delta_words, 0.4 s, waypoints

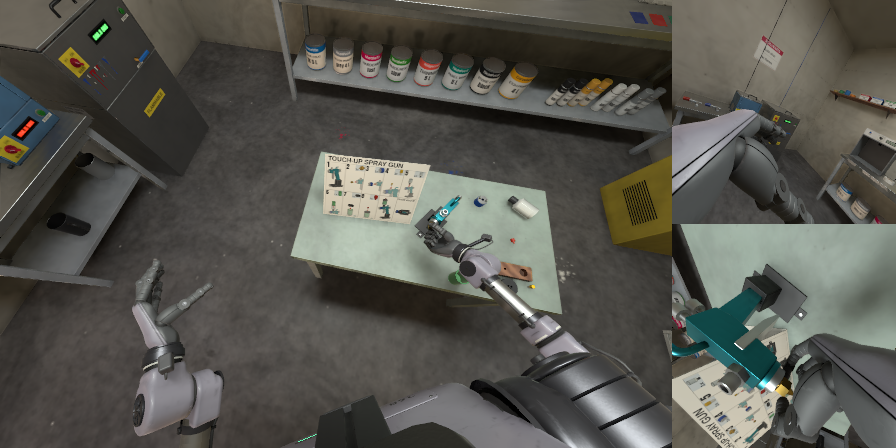R 334 766 296, -65 -6 76, 5 99 12, 12, tips 14 26 109, 22 61 109, 5 45 62, -12 43 56, -28 40 51. L -341 506 68, 25 36 90, 91 22 -34, 96, tips 15 12 123, 26 -105 124, 5 -106 125, -16 -106 122, -40 -102 103. Base. Head -18 69. Camera 958, 0 93 36, 100 0 0

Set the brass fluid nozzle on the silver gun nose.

R left 2 near 24 tipaway 1 ccw 2 tipright 2 open 9t502496500i501509500m500499507r500497507l501498506 L right 0 B500500500 E500500
